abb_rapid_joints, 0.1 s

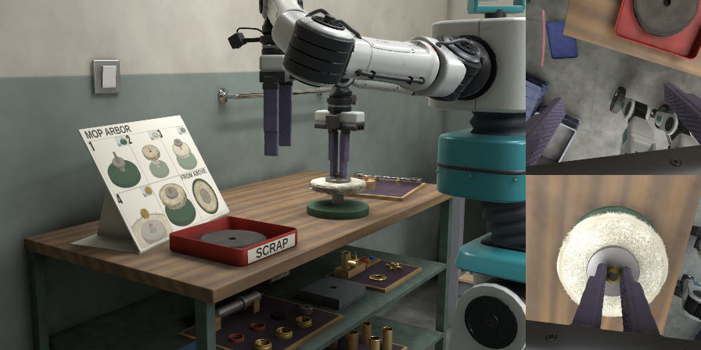R joints 79 24 -77 78 78 -96 -42, 537 -128 932, 0 0 -100, -100 -7 0, 18. L joints 127 84 -104 124 -74 106 -108, 319 371 1075, 0 0 -100, 50 -86 0, 128. Torso joints 392. Base. Camera -477 1291 1227, 66 -73 -17, -74 -67 -1
T_ROB_R: MoveAbsJ [78.5,24.2,-76.5,77.8,77.8,-95.9,-42.5], vmax, fine, tool0;
T_ROB_R: g_MoveTo 18.0;
T_ROB_L: MoveAbsJ [127.3,84.3,-104.5,124.3,-74.0,106.4,-107.9], vmax, fine, tool0;
T_ROB_L: g_MoveTo 128.0;
Set_torso [392.0];
Set_base [0.0,0.0,0.0];

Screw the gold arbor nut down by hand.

T_ROB_R: MoveAbsJ [77.7,24.1,-75.2,77.5,77.1,-96.5,-16.2], vmax, fine, tool0;
T_ROB_R: g_MoveTo 0.0;
T_ROB_L: MoveAbsJ [127.3,84.3,-104.5,124.3,-74.1,106.3,-107.9], vmax, fine, tool0;
